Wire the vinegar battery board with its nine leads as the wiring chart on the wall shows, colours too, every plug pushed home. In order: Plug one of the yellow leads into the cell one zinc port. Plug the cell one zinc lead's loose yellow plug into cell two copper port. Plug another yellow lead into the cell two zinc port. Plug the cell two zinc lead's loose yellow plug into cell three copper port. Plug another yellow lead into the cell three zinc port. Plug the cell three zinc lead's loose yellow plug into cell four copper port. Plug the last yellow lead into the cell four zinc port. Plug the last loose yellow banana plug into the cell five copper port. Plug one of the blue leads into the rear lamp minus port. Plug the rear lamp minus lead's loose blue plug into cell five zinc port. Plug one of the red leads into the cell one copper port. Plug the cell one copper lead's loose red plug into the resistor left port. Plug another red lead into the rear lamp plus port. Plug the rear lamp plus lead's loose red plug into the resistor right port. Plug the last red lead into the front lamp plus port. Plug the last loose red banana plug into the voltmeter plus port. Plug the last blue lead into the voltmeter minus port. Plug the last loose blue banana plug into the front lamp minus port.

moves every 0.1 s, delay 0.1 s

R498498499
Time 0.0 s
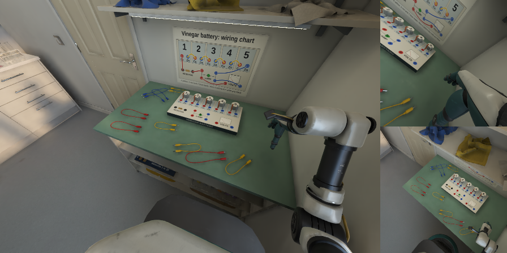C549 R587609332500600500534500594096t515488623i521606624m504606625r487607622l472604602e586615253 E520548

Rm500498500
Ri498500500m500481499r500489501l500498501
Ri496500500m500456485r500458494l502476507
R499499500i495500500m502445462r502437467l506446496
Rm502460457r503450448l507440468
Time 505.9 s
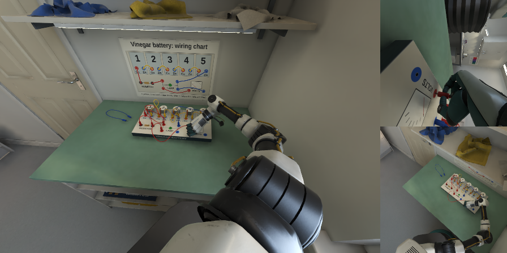C546 R498646380430567525466500406001t517535606i518557608m506545563r490543556l478542550e572594322 E455545

R501507499
R501509499i506477482
R501511499
R501512499t504523485i505477483
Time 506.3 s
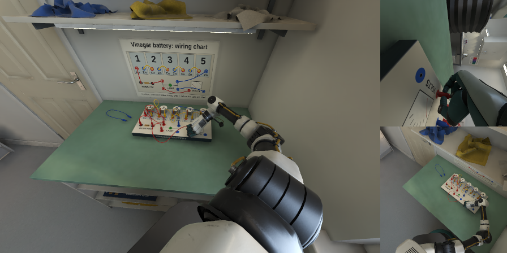C546 R498647380430566525466500406001t516535606i518557608m506545563r490543556l478542550e571595323 E455545

R501510498
R501508498
hold
hold
R500501498t503512494i503487493
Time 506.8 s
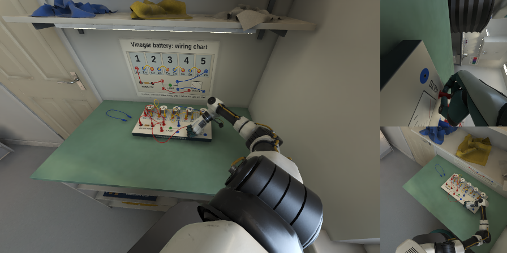C546 R498648380430566525466500406001t515535605i518557608m506545563r490543556l478542550e570596322 E455545

R500496498t501500500i500499500
R500495498t500498500i500502500
Rt500495501i500504499
R500496498t500492500i499509499m500499503r500499502l500499501
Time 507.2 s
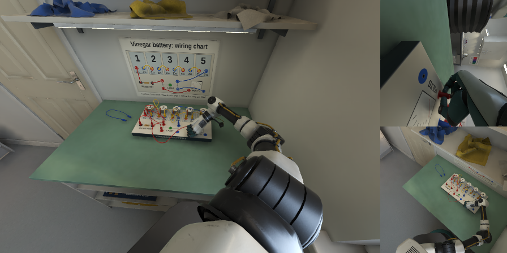C546 R499648379430567525466500406002t515534606i518559609m506545563r490543556l478542550e571595321 E455545

R501494498t501493500i499508499m500500506r500500504l501498505
R504491497t502498500i500504499m500500506r500499504l500499504
R507485497m500500506r500497504l501498504
R511468499498500496500i500499500m500499505r500497504l500499504
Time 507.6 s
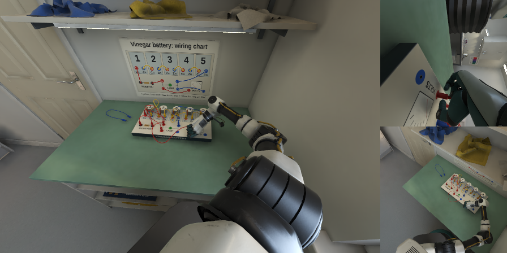C546 R499646379430567525466500406014t516527606i517567608m506544568r490542560l478540554e573593322 E455545

R510452503496501492500m500499504l501499504
R502450514494510487500r500500502l500500503
R491457526493520485500r500500502
R486469535493529487500
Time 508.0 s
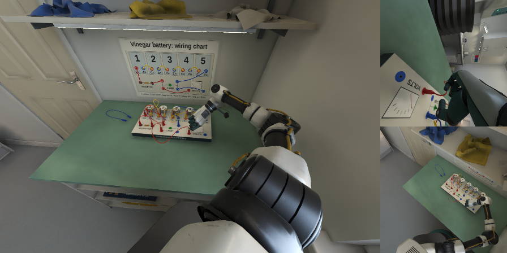C546 R503631381439575525461499408012t517528606i517566608m506543573r490539564l479539559e577580325 E455545

R485481538493534490500r500501501
R486491538494535494500r500501501
R487497535496532496500
R490501527499523497500
